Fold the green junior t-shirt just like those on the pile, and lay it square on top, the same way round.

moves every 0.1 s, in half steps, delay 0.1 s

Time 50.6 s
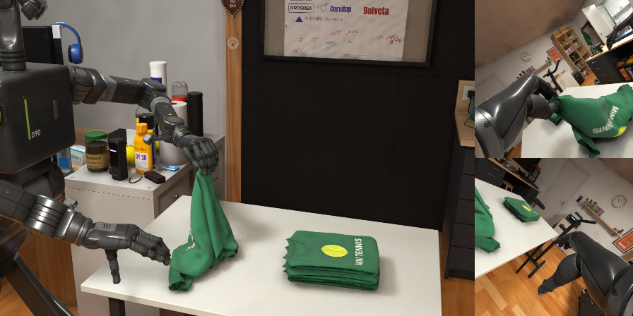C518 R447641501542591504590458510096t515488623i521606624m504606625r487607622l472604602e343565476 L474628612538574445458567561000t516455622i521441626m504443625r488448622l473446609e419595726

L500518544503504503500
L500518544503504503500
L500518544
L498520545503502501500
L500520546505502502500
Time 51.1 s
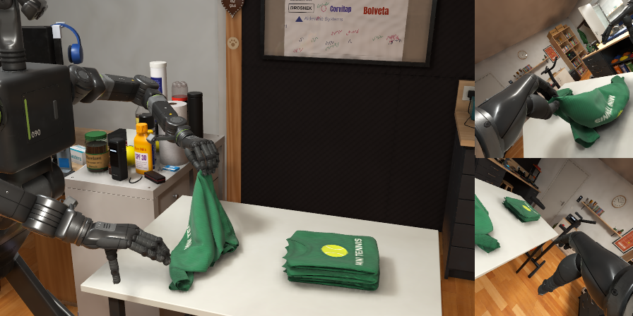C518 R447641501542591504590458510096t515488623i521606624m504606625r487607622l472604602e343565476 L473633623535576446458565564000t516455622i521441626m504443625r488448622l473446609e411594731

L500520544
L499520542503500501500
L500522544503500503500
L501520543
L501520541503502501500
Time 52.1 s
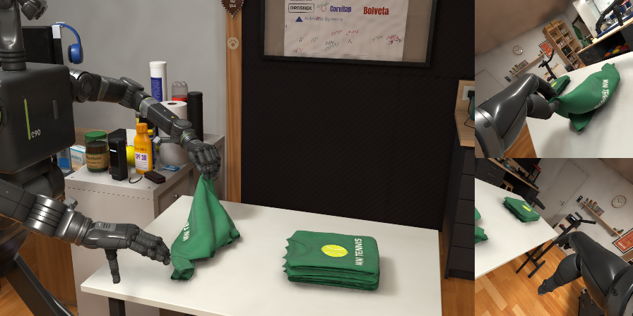C518 R447641501542591504590458510096t515488623i521606624m504606625r487607622l472604602e343565476 L473645646531580449458560569000t516455622i521441626m504443625r488448622l473446609e395598738

L502516534503500501500
L501518532503500503500
L502518530
L501516528503502501500
L501510517
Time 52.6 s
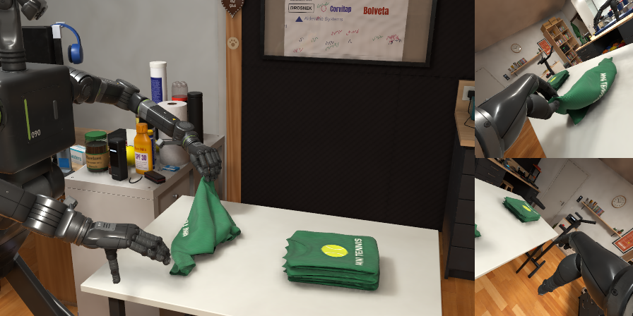C518 R447641501542591504590458510096t515488623i521606624m504606625r487607622l472604602e343565476 L474649654530582451458558570000t516455622i521441626m504443625r488448622l473446609e393599738

hold
hold
hold
hold
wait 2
L501500497
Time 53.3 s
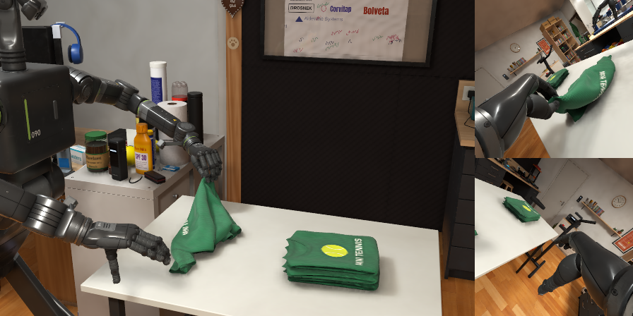C518 R447641501542591504590458510096t515488623i521606624m504606625r487607622l472604602e343565476 L474651656530582451458557571000t516455622i521441626m504443625r488448622l473446609e392599738

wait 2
L500498500
hold
L499504503
L500516509
L501526513
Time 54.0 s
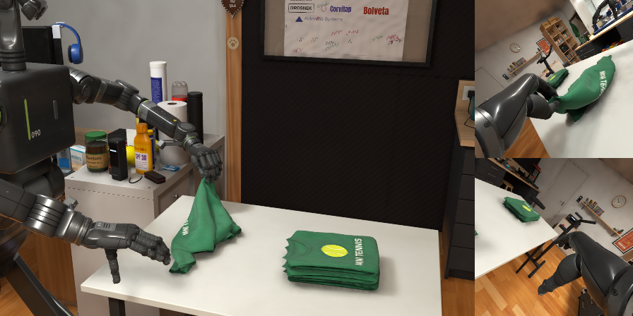C518 R447641501542591504590458510096t515488623i521606624m504606625r487607622l472604602e343565476 L474651656530582451458557571000t516455622i521441626m504443625r488448622l473446609e392599738

L502530514
L502532514
L500534515498498501500
L500532515
L503532516
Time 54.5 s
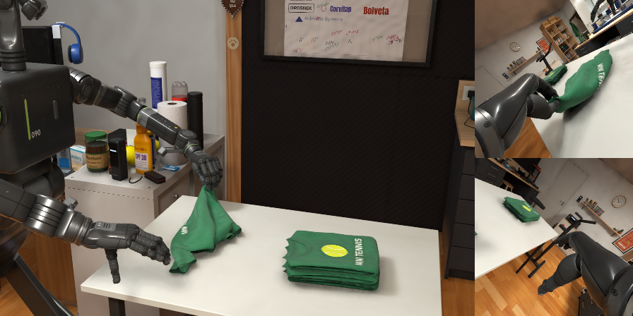C518 R447641501542591504590458510096t515488623i521606624m504606625r487607622l472604602e343565476 L474659660530582451458558570000t516455622i521441626m504443625r488448622l473446609e390606736

L502530514
L501528513
L500520509t502482491i499516494m500506497r500499500l500499500
L500508504t500494497i499509497m500502499r500496500l499495500
Lt499508502i500502499m500498500r500493500l500494500
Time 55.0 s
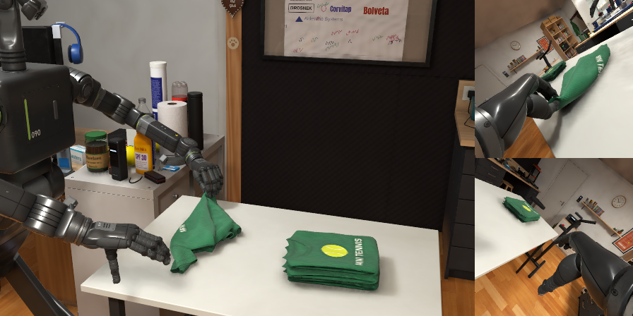C518 R447641501542591504590458510096t515488623i521606624m504606625r487607622l472604602e343565476 L475667663530582450458558570000t516455622i521440626m504443625r488447622l473445609e389611734

Lt499511503i500499500m500497501r500493500l500493500
Lt499511503m500497501
Lt500506501i500499500m500499500r500499500l500499500
Lt500505500i500496500m500496500r500496500l500496500
Li500497500m500497500
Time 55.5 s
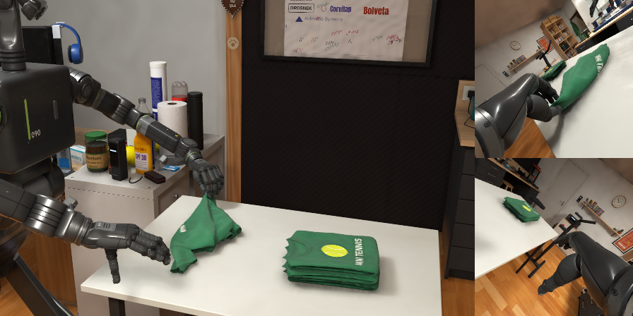C518 R447641501542591504590458510096t515488623i521606624m504606625r487607622l472604602e343565476 L475667664530582451458558570012t515467625i521440625m504440626r488440622l472438609e389611734

Lt500502500
Lt500499500r499500500
Lt500503500i500497500m500497500r500497500l500497500
Lr500497500l500497500
hold
Lt501500500i500501500m500500499r500501500l500501500
Lt500503500i500496500m500496500r500497500l500496500
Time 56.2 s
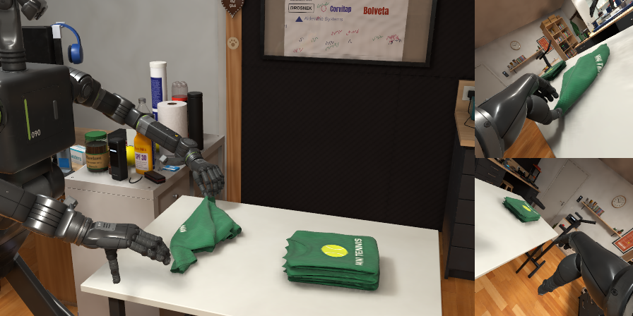C518 R447641501542591504590458510096t515488623i521606624m504606625r487607622l472604602e343565476 L475667664530582451458558570023t515473625i521435625m504434625r488434622l472432609e389611734

Lt500503500i500496500l500496500
hold
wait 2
L502478510503498501500t500501500i500499500m500499500r500499500l500499500
L503456521t500502500i500498500m500498500r500498500l500498500
L502446523503496501500r500498500
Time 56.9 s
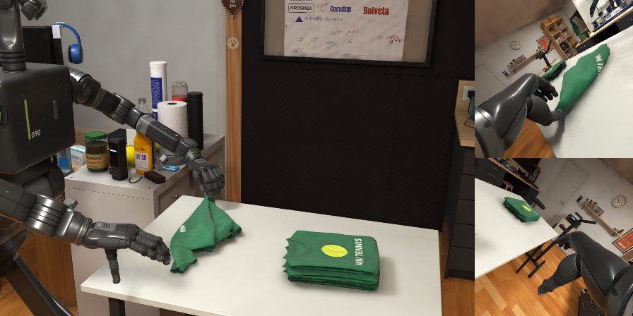C518 R447641501542591504590458510096t515488623i521606624m504606625r487607622l472604602e343565476 L475664665530582452457557570031t515476625i521430625m504430625r488430622l472428609e389606736

L501452517503496503500
L501468508e507460512
Le514468507
L502498499e517472504
Le519470503
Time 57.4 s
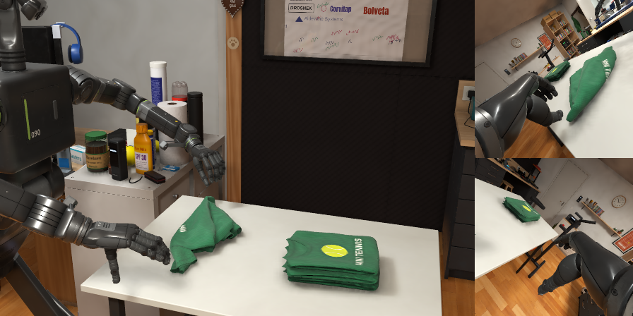C518 R447641501542591504590457510096t515488623i521606624m504606625r487607622l472604602e343565476 L475656668530584454455555570034t515477625i521429625m504429626r487428622l472426609e390598739

Le519468503
L501490502500498500500t500501500r500499500l500499500
L503472501503496501500e511454506
L506460493506494504500e518442505
L513458479510490507500
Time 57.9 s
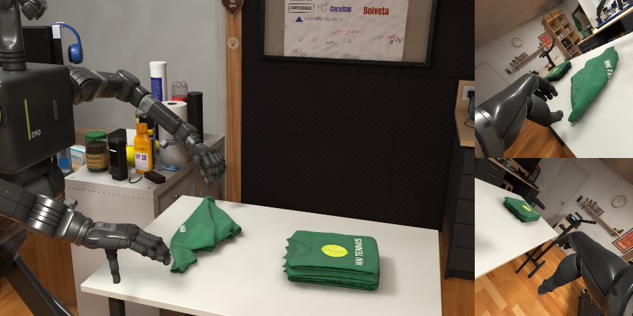C518 R447641501542591504590458510096t515488623i521606624m504606625r487607622l472604602e343565476 L476653669530584455453554570034t514478625i521429625m504429626r487428622l472426609e395585741

L523456464510488509500
L536456452510488509500e559434481
L541460445512488508500
L543470439513486510500
L538480437511486510500
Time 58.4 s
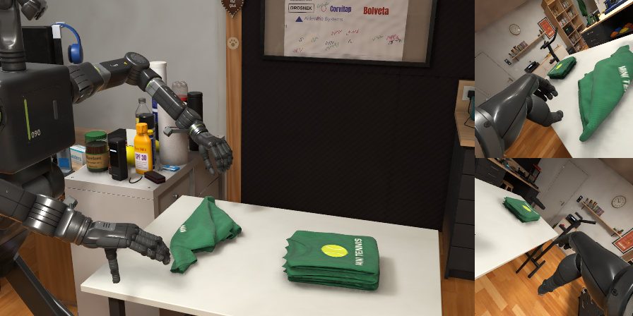C518 R447641501542591504590458510096t515488623i521606624m504606625r487607622l472604602e343565476 L483643658527590467442543569034t514478625i521429625m504429626r487427622l472425609e410570735

L535488441510488509500
L530492443510488507500
L528496444508486508500e558480453
L526498445508486508500e559474446
L527500447508488508500e560470437
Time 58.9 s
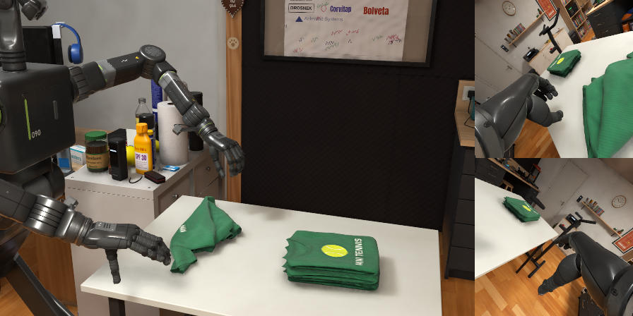C518 R447641501542591504590458510096t515488623i521606624m504606625r487607622l472604602e343565476 L491641644523595477432532565034t514478625i521429625m504429626r487427622l472425609e423566725

L524502446508490508500e557470431
L522504446507490506500e552470429
L520506447505488507500e547470427
L519508448505488507500e543474424
L517510449507490506500e539480424
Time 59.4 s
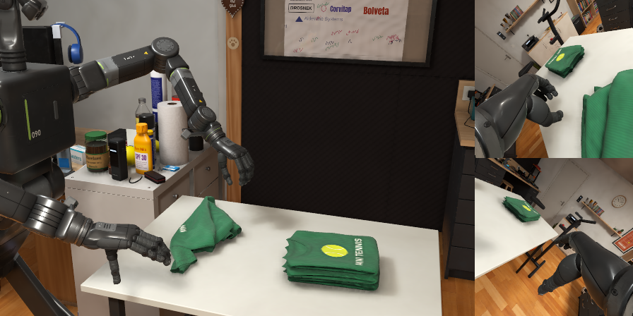C518 R447641501542591504590458510096t515488623i521606624m504606625r487607622l472604602e343565476 L498643629517597486422523559034t514478625i521429625m504429626r487427622l472425609e439556703

L515514450507490506500e534486424
L512512462e525488437
L505504481501496502500e511492467
hold
L497496503500500500500
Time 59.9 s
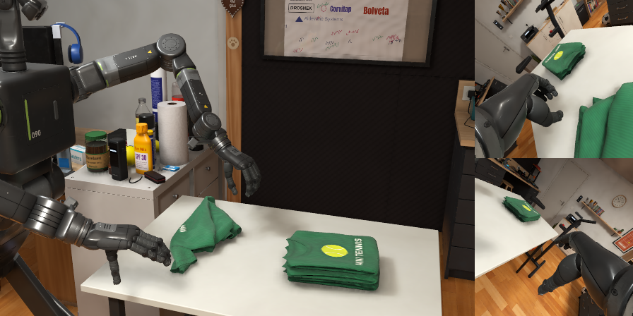C518 R447641501542591504590458510096t515488623i521606624m504606625r487607622l472604602e343565476 L501646619514599490418517554034t514478625i521429625m504429626r487427622l472425609e444553691

hold
hold
L502498504
L504492509499500498500
L507484521500502496500
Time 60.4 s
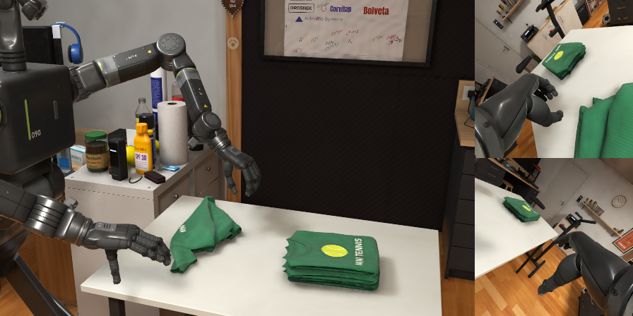C518 R447641501542591504590458510096t515488623i521606624m504606625r487607622l472604602e343565476 L502646620514599491418517555034t514478625i521429625m504429626r487427622l472425609e444553691

L509474531499502492500
L513468540500502489500e481486532
L515462548500504489500
L516456556500504489500
L515452563499504487500e465482550
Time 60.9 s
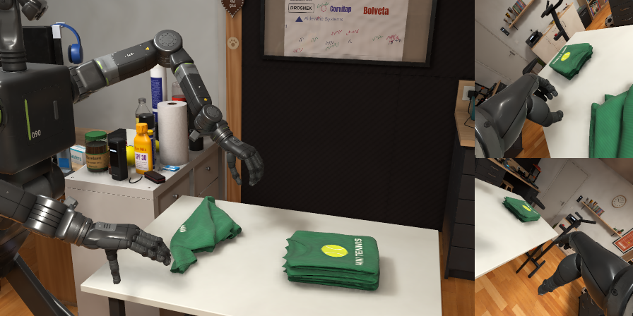C518 R447641501542591504590458510096t515488623i521606624m504606625r487607622l472604602e343565476 L505638629522597490421524557034t514478625i521429625m504429626r487427622l472425609e439550701

L511452569498506486500e459484555
L504450573498506486500
L496452576498508486500
L491454574498508486500
L482462569496510486500
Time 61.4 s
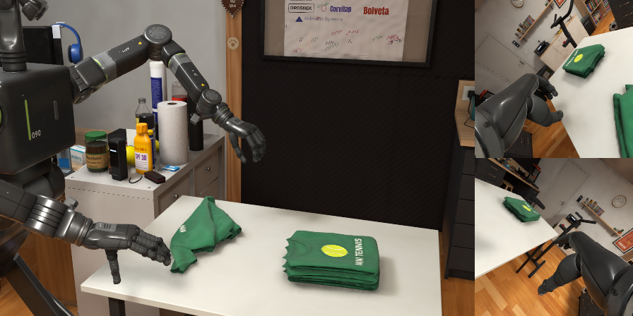C518 R447641501542591504590458510096t515488623i521606624m504606625r487607622l472604602e343565476 L508627646533594487427534560034t514478625i521429625m504429626r487427622l472425609e429548714

L473468562495512485500
L467478554494514485500
L463488545489516490500
L460504537487516495500e438566553
L457522527483514501500
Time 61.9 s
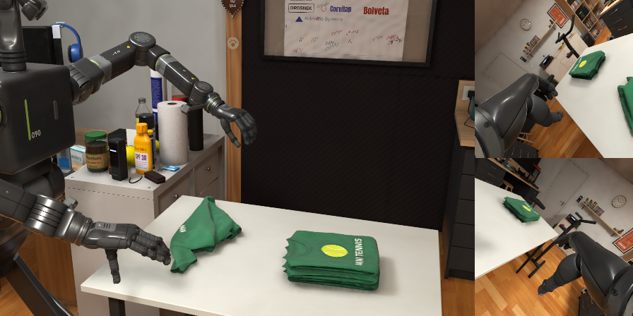C518 R447641501542591504590458510096t515488623i521606624m504606625r487607622l472604602e343565476 L500620662542587475441547565034t514478625i521429625m504429626r487427622l472425609e408560734

L457542521481514506500
L465558515482514508500e455616522
L483558510487514506500e474616505
L500560509495516502500e490606491
L516554506501516497500e507588482
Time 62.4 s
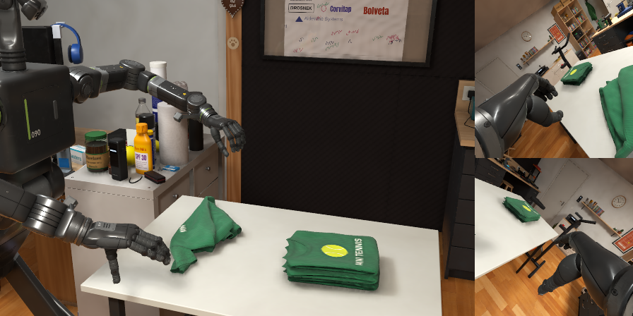C518 R447641501542590504590457510096t515488623i521606624m504606625r487607622l472604602e343565476 L492632665535584458447554565034t514478625i521429625m504428626r487427622l472425609e399588738

L523554497504518494500
L524552481506520493500
L523552464506524493500
L521548449508528492500
L519542435508532494500
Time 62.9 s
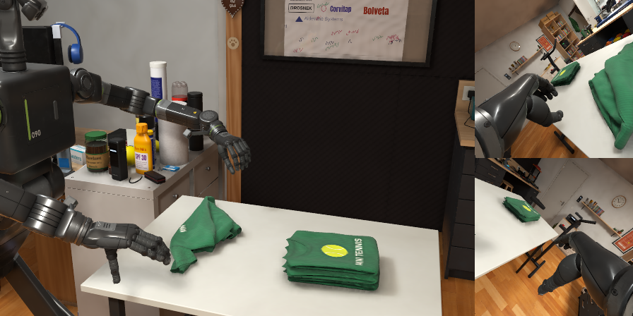C518 R447641501542591504590458510096t515488623i521606624m504606625r487607622l472604602e343565476 L498647661531584455464554576034t514478625i521429625m504428626r487427622l472425609e408608728

L517536425510534493500
L517528418510536493500e564524432
L514518417512536493500
L511508416513536490500
L508502420515536489500
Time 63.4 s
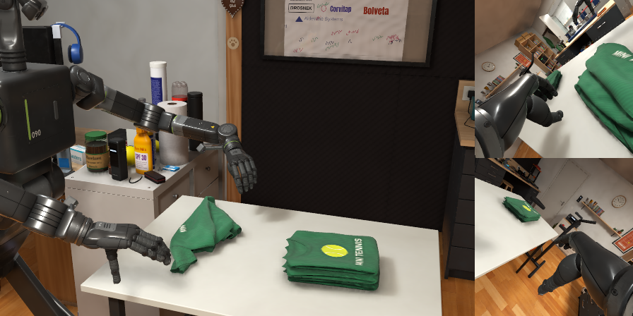C518 R447641501542591504590458510096t515488623i521606624m504606625r487607622l472604602e343565476 L502655642522586455491548587034t514478625i521429625m504428626r487427622l472425609e421615714

L508496424516536491500
L507488431516534491500
L506484438517532490500
L504480446517530490500e545468443
L503478453516526491500e541464449
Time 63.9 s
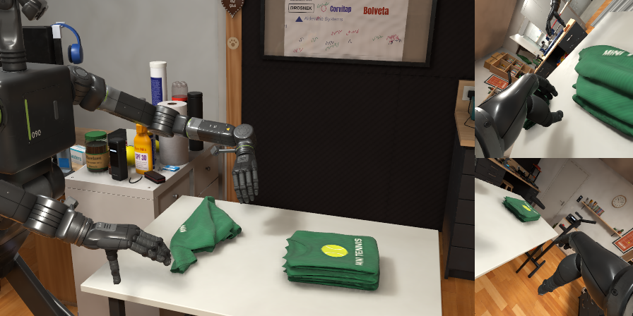C518 R447641501542591504590458510096t515488623i521606624m504606625r487607622l472604602e343565476 L504654622516591462526533591034t514478625i521429625m504428626r487427622l472425609e438611692

L505476463516524491500
L504476470514522492500
L504476474512518493500
L502480479512514493500
L502482486510512493500
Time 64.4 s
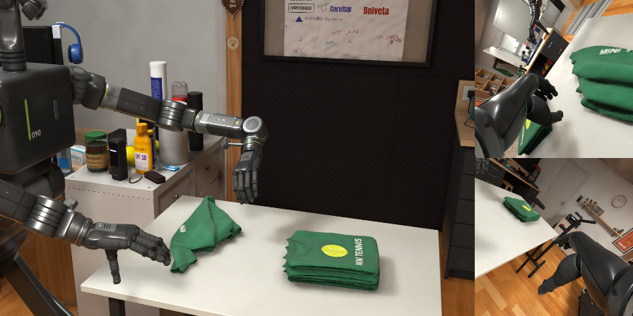C518 R447641501542591504590458510096t515488623i521606624m504606625r487607622l472604602e343565476 L506648613516594471546519587034t514478625i521429625m504428626r487427622l472425609e445603681

L500486491507508497500
L500490496504506498500
L499494498
hold
hold
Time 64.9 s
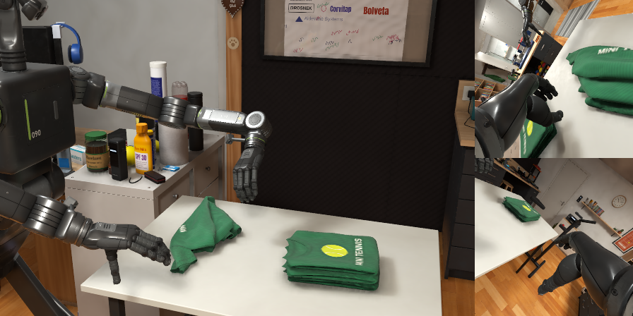C518 R447641501542591504590458510096t515488623i521606624m504606625r487607622l472604602e343565476 L506646611517595475551514585034t514478625i521429625m504428626r487427622l472425609e447601678

hold
hold
L499498503
L498498505
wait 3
L496508502r500501500l500501500
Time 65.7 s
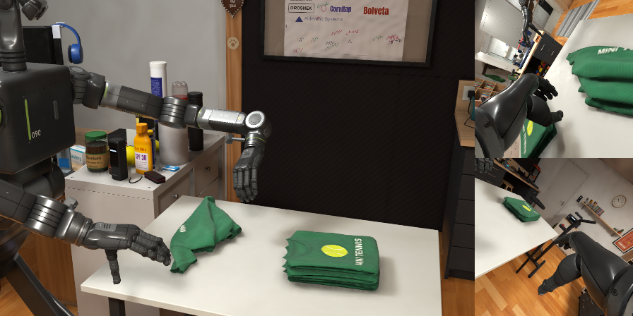C518 R447641501542591504590458510096t515488623i521606624m504606625r487607622l472604602e343565476 L506646611517595474551514585034t514478625i521429625m504428626r487427622l472425609e447601679

L496518500t501499500m500501500
L496526500
L496526500t500498500i500501500r500501500l500501500
L494526501t500499500
L494528501t500499500m500501500r500501500l500501500
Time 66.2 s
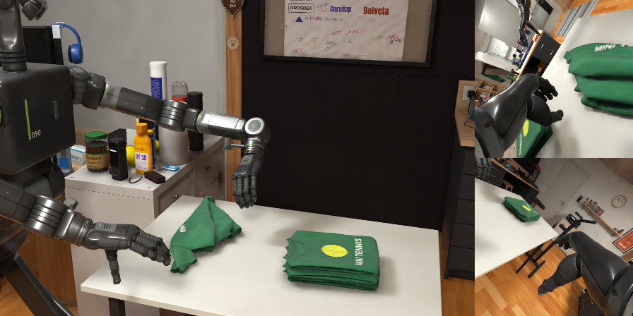C518 R447641501542591504590458510096t515488623i521606624m504606625r487607622l472604602e343565476 L505652611517595474551514585032t515477625i521429625m504429625r488429622l472427609e446603678

L494530501i500501500
L494530501t500499500r500501500l500501500
L494530501i500501500m500501500
L495532502t500499500r500501500l500501500
L493532503i500501500
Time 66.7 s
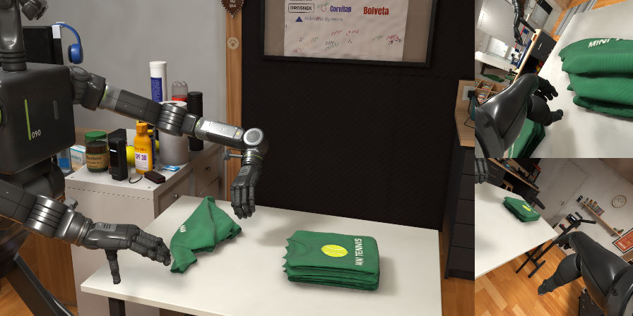C518 R447641501542591504590458510096t515488623i521606624m504606625r487607622l472604602e343565476 L504661611517595474551514585030t515476625i521431625m504431625r488430622l472428609e445607677

L493532503t500499500r500501500l500501500
L493534503i500501500m500501500
L495534502
L495532502501500497500
L493528505
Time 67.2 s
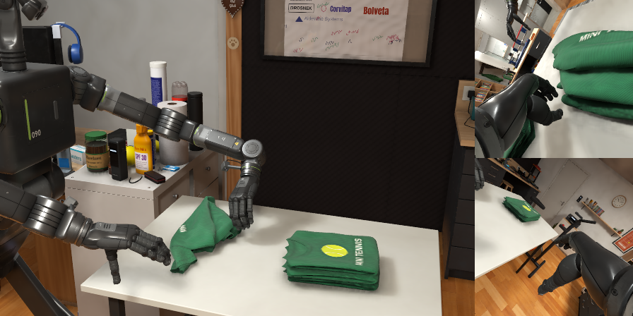C518 R447641501542591504590458510096t515488623i521606624m504606625r487607622l472604602e343565476 L503670611517595475551513585028t515475625i521432625m504432625r488431622l472429609e443611675

L490522507
L486514508
L481506511
L478502514
L483500510
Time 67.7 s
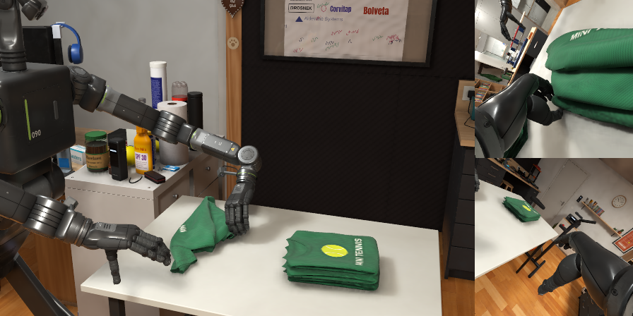C518 R447641501542591504590458510096t515488623i521606624m504606625r487607622l472604602e343565476 L500674613518595475551513585028t515475625i521432625m504432625r488431622l472429609e441613678

hold
hold
hold
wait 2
L499498503t500497500i500503500m500503500r500503500l500503500
Lt500493498i500503499m500502499r500506500l500507500
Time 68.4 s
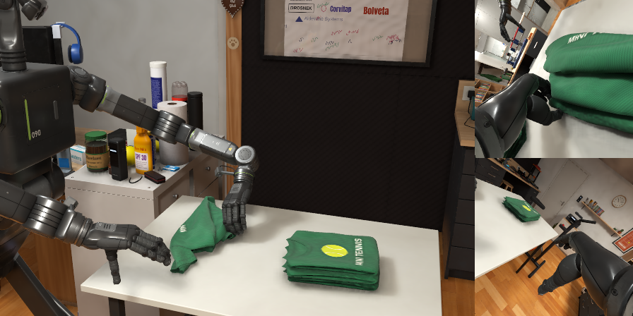C518 R447641501542591504590458510096t515488623i521606624m504606625r487607622l472604602e343565476 L498674613518595475551513585027t515474625i521433625m504433625r488432622l472430609e440614681

L497498503t501483495i500509497m500505498r500506500
L496498502499500503500t502474491i499513496m500507498r500505500l501505500
Lt503476490i499513496m500507498
Lt502484493m500505498r500502500l500502500
L497498503i500511497m500504499r500502500l500502500
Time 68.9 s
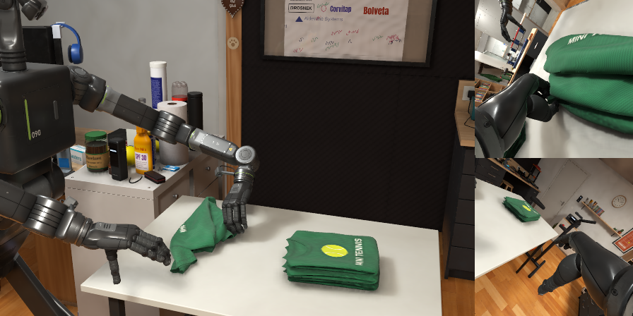C518 R447641501542591504590458510096t515488623i521606624m504606625r487607622l472604602e343565476 L498674614517595475551514585000t516455619i520440623m504440623r488439622l473437609e440614681

Lt502486494m500504499r500503500l500502500
L497498503t502485493i500513496m500504499l500503500
L496498502t502484493i499514496m500505499r500503500l500503500
Li499514495
Lt502483493i499515495m501505499r500502500l500502500
